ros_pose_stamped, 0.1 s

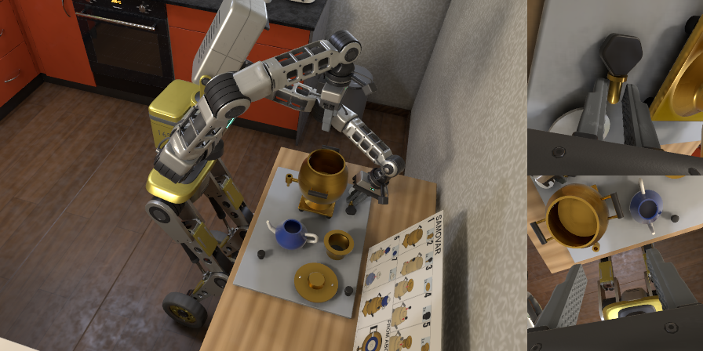R 403 -11 467, 0 0 -100, 0 -100 0, 58. L 513 134 30, -42 -12 -90, -87 -24 44, 16. Base. Camera 550 -925 1202, -23 65 -73, 93 38 5
right_pose: {position: {x: 0.4029, y: -0.0110, z: 0.4674}, orientation: {x: -1.000, y: 0.000, z: -0.001, w: 0.001}}
right_gripper: {position: 0.0584}
left_pose: {position: {x: 0.5126, y: 0.1337, z: 0.0298}, orientation: {x: 0.776, y: -0.590, z: -0.137, w: 0.180}}
left_gripper: {position: 0.0160}
base: {forward: 0.0000, left: 0.0000, turn_left: 0.000}

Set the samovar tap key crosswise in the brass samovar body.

left_pose: {position: {x: 0.5163, y: 0.1342, z: 0.0300}, orientation: {x: 0.782, y: -0.589, z: -0.124, w: 0.163}}
base: {forward: -0.0001, left: 0.0000, turn_left: 0.000}
